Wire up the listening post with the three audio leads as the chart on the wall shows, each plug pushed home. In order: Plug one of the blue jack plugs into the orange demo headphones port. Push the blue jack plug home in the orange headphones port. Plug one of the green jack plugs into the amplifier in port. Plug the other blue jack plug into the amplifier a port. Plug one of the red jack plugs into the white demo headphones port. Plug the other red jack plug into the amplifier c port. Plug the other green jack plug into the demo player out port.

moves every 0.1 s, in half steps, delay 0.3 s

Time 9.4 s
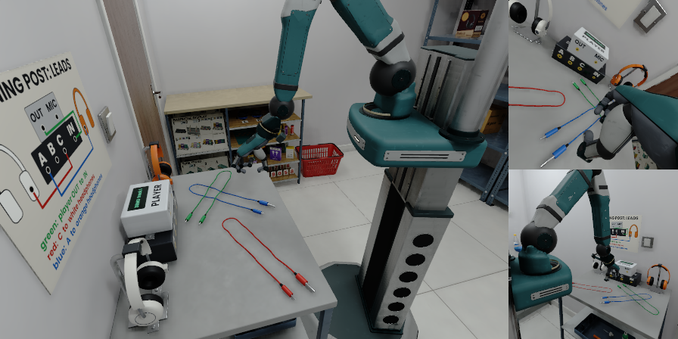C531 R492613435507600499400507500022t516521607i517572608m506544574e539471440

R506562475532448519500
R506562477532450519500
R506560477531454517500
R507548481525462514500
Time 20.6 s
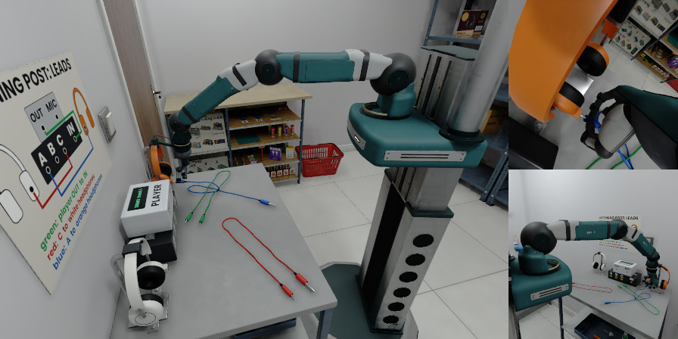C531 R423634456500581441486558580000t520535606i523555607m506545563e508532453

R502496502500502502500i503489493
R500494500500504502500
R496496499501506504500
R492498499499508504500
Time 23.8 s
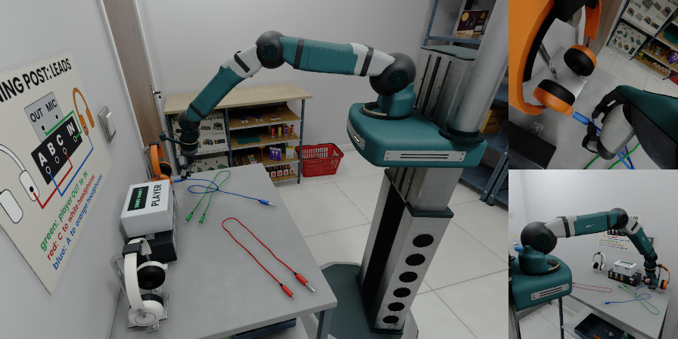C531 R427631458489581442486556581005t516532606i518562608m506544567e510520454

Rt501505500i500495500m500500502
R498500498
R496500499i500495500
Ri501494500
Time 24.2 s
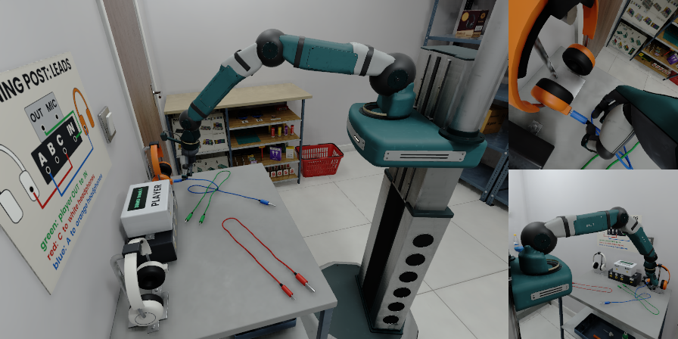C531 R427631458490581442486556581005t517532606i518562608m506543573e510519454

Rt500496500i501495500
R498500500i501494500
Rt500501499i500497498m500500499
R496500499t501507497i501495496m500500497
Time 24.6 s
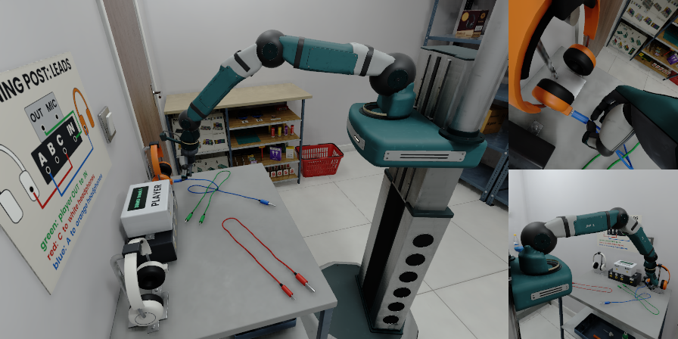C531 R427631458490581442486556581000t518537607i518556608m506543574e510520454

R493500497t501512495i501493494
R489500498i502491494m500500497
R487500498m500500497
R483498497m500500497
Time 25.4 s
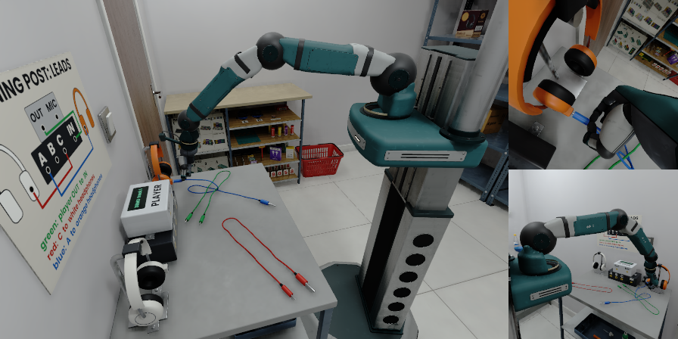C531 R426631458490581442486557581000t517536606i519553608m507544570e509522453

hold
Rm500500497
hold
R487500498t501505497i501495497m500500499
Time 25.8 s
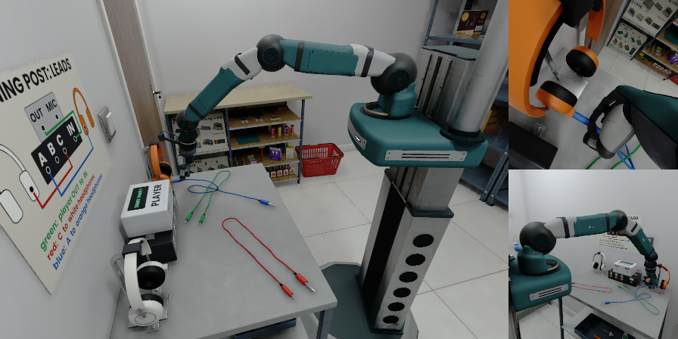C531 R425631457490581442486557581000t517536606i519553608m507544566e509523453

R496500499t500499500i500499500m500500501
R498500500t500498500i500502500
Rt500495500i500505500
R501492506500502500500t499490500i498514500m500500502
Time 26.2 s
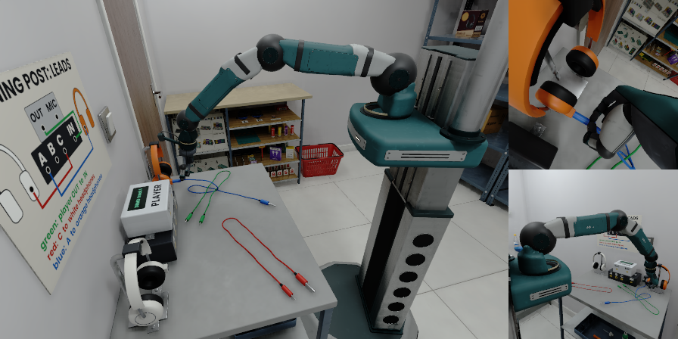C531 R425631457490581442486557581000t517536606i519553608m507544564e509522453

R509478515500504500500t499488500i497523499m500499505
R525462514501500506500t500490501i498517499m500500506
R545446502505492515500t500494501i499508500m500500506
R548446473509480527500t501497500m499501505
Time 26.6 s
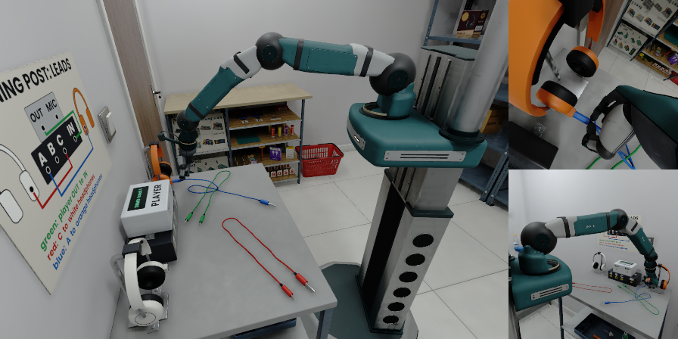C531 R425631457489581442486556581004t516531606i519558608m507544565e509521453

R538462438513468538500i500499500
R526482416518460546500i500499500
R521494411519458547500m500500501
R519506411521460547500
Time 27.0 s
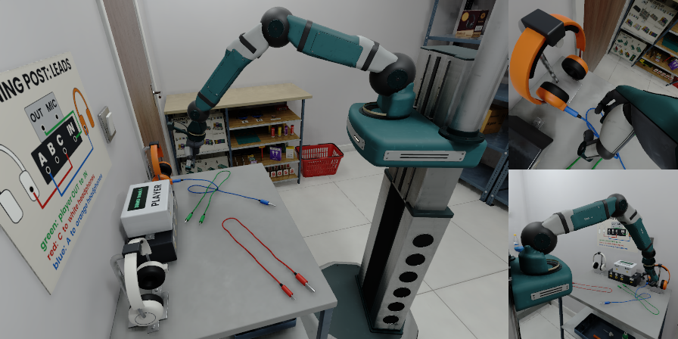C531 R432621458483581444476552582022t516522607i516574608m507543572e515504453

R519526409521460549500
R518552418518466544500
R513582435512476532500
R509588458506486521500
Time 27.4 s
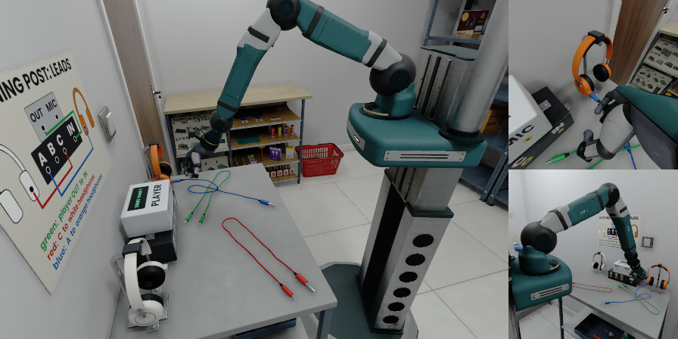C531 R437619441472581448439527575022t517521606i516573608m506544574e518496445

R506572475502492512500
R504544487501496506500
R501520494
hold
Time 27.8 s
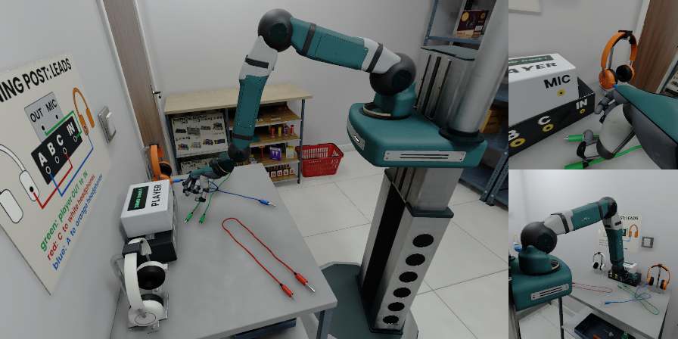C531 R440633428462578450422503563022t517521606i516573608m506544574e511510439

hold
hold
R492512491500498500500t500505500i500495500
R484524480
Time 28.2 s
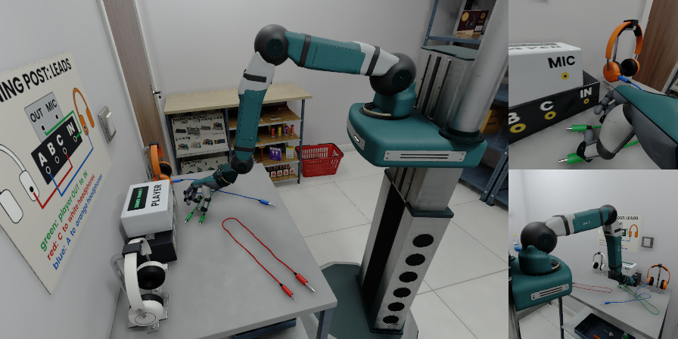C531 R440639426461577450421500562022t517521606i516573608m506544574e510516437

R482528479500496500500i500495500
R485524482i500495500
R492520491t500501500i500495500
R500516498t500497500i501495500
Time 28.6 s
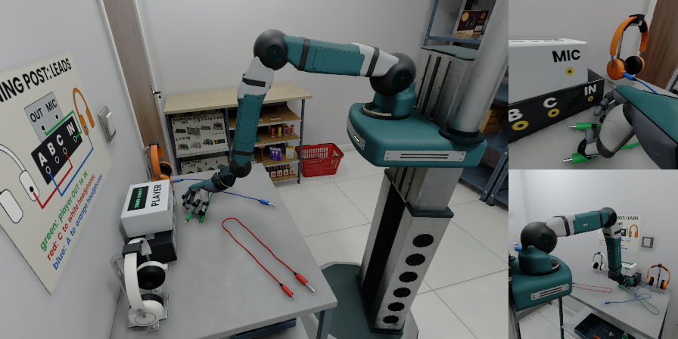C531 R438642423462577449420500560016t517525606i517569608m506544574e509519436

R502512500500500500500t499496500i501495500
Rt499496500i501495500
R502500500506496497500i500495500
R502500500511492492500i500495500
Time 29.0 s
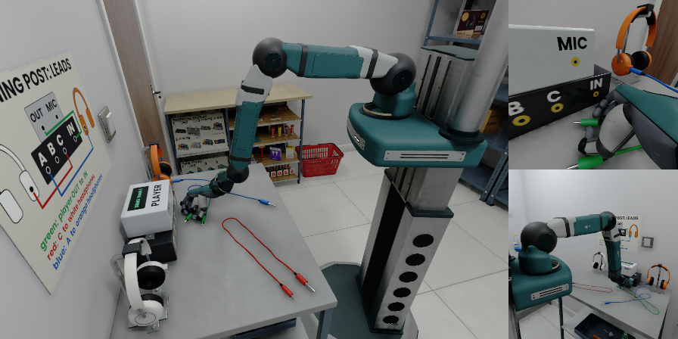C531 R437646422463577449420500560013t517525606i518564608m506543574e508523435

R504500497516486489500i500495500
R506498497520482486500i501495500
R508498497522478486500i501495500
R507498495522478488500i501495499
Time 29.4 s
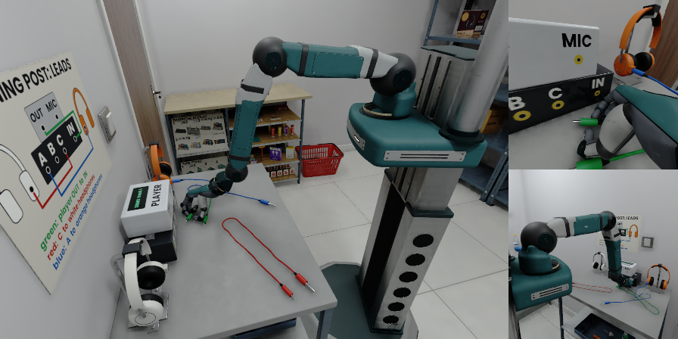C531 R437646422467581451417500556013t517523606i518558608m506543574e508523435

R505498495519480491500i501495499
R506500497515482493500i500495499
R504500497509490494500i500496499
R502500500504496497500t500503500i500498499
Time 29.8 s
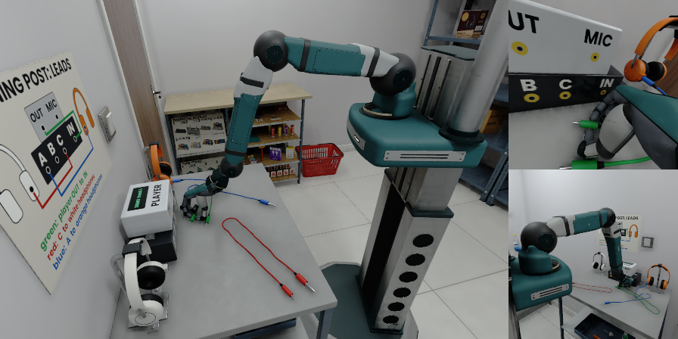C531 R439646421481590461410500543011t517522606i519553608m506543574e509519434

Rt500509498i501495496m500500497
Rt501512497i502492495
R498498500t500506498i501495497m500500497
Rt499501499m500500497
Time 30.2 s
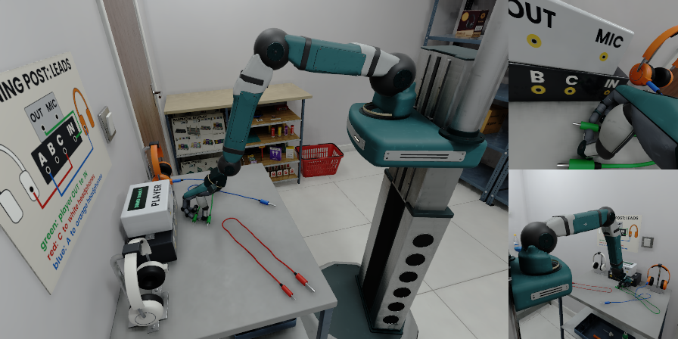C531 R440647421487593465407501537007t517524606i520549607m506543574e509518434

Rm500500497
Rm500500497
R500500500t499502498m500500497
R502490502498502500500m500500497
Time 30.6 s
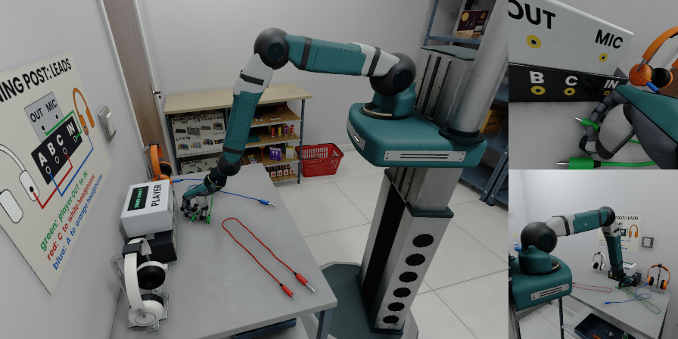C531 R440646421486593465407500538003t518528607i520550608m506544570e509518434

R507474503498504498500
R513454506491512494500m500500497
R519440513483522487500
R518442519478532481500m500501498
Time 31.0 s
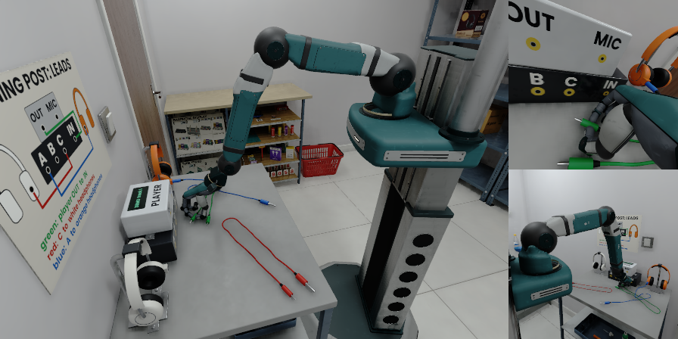C531 R440645421486593465408501539004t518527607i520549607m506544566e509517434

R512462522476538480500t499504498i501493495m500501498
R508482523474540480500t500505497i502492494
R506494523476540480500t499504498i501493495
R504500524478540481500t499501498i501494496
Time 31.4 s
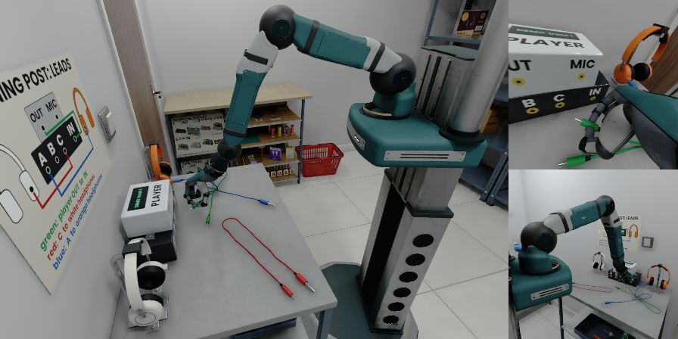C531 R443634424488589456417515553004t518527606i520549607m506544564e513506436

R502502522480540481500
R502506520481538483500
R499506518483536485500
R495510517485536484500
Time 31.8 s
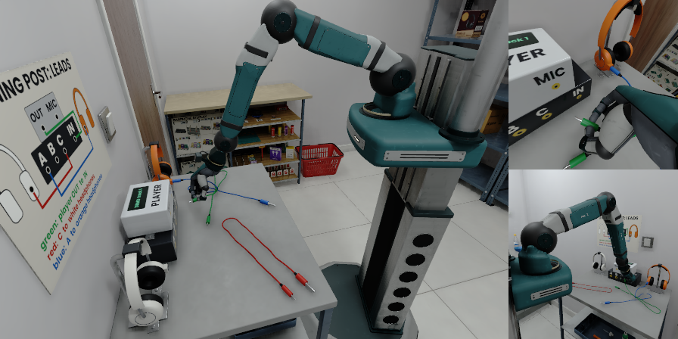C531 R444633428485582445438535570004t518528607i520550608m506545562e514503438

R489514516487534484500
R481522509489528486500
R470526501492520491500
R465528496495512495500
